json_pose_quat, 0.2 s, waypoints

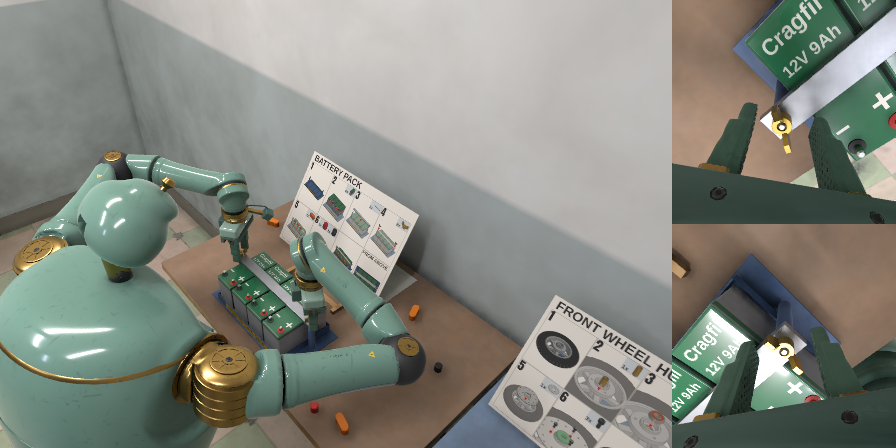R 433 -170 901, 1 0 -100, -74 -67 -1, 45. L 513 126 902, 0 0 -100, -94 -33 0, 45. Base. Camera -185 -624 1800, 66 42 -62, 55 -84 2
{"right": {"position": [0.433, -0.170, 0.901], "rotation": [0.003, -0.915, 0.404, -0.002], "gripper": 0.045}, "left": {"position": [0.513, 0.126, 0.902], "rotation": [0.002, -0.816, 0.579, -0.001], "gripper": 0.045}, "base": [0.000, 0.000, 0.000]}

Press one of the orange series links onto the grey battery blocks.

{"right": {"position": [0.433, -0.170, 0.909], "rotation": [0.002, -0.915, 0.404, -0.002]}, "left": {"position": [0.514, 0.127, 0.910], "rotation": [0.001, -0.815, 0.579, -0.001]}}
